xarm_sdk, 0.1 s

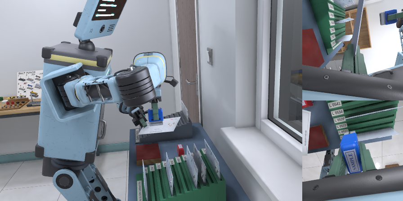R 315 -191 305, 0 1 -100, 3 -100 -1, 26. L 273 77 163, 20 -98 -9, -41 -17 89, 0. Base. Camera 260 -1280 681, 4 96 -27, 99 -6 -8
right.set_servo_cartesian([315.0, -191.0, 304.9, -179.6, 0.2, 1.7])
right.set_gripper_position(202)
left.set_servo_cartesian([273.4, 77.0, 162.6, 96.1, -26.0, 9.0])
left.set_gripper_position(2)
base.move(0.0, 0.0, 0.0)

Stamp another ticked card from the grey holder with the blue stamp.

right.set_servo_cartesian([312.0, -155.6, 268.1, -179.1, -0.1, 3.6])
right.set_gripper_position(1)
left.set_servo_cartesian([250.0, 71.3, 145.3, 92.1, -20.5, 17.0])
base.move(-0.1, 0.0, 0.0)
